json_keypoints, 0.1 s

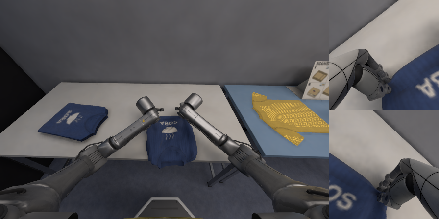R 672 -128 22, -9 -1 -100, 99 10 -9, 1, tips 16 36 134, 26 52 135, 4 55 136, -11 52 131. L 647 95 22, -9 -1 -100, -99 -11 9, 2, tips 16 -34 134, 24 -52 135, 8 -53 136, -11 -51 131. Base. Head 0 46. Camera 135 0 645, 69 0 -72, 0 -100 0
{"right": {"points": [682.1, -126.4, 141.4, 661.3, -128.8, 22.7, 682.4, -126.6, 20.9], "thumb": [16.2, 36.2, 134.2], "index": [26.1, 52.3, 135.1], "middle": [4.5, 55.2, 136.3], "ring": [-11.5, 52.2, 131.3]}, "left": {"points": [658.3, 96.0, 141.1, 636.1, 93.4, 22.7, 658.2, 95.9, 20.6], "thumb": [15.8, -33.8, 134.4], "index": [24.2, -51.6, 134.8], "middle": [7.5, -53.1, 136.2], "ring": [-11.4, -51.3, 131.4]}, "base": [0.0, 0.0, 0.000], "head": [0.002, 0.804]}

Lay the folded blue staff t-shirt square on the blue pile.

{"right": {"points": [683.0, -126.4, 142.9, 662.9, -128.8, 24.2, 682.7, -126.8, 22.5], "thumb": [19.2, 66.3, 122.1], "index": [20.1, 36.2, 127.4], "middle": [5.2, 43.4, 130.2], "ring": [-11.4, 51.8, 131.7]}, "left": {"points": [658.6, 96.4, 141.9, 637.6, 93.9, 23.4, 657.7, 96.1, 21.5], "thumb": [19.8, -64.6, 122.3], "index": [20.3, -35.7, 127.0], "middle": [5.1, -42.2, 130.1], "ring": [-11.3, -51.1, 131.3]}, "base": [0.2, 0.0, 0.000], "head": [0.003, 0.804]}
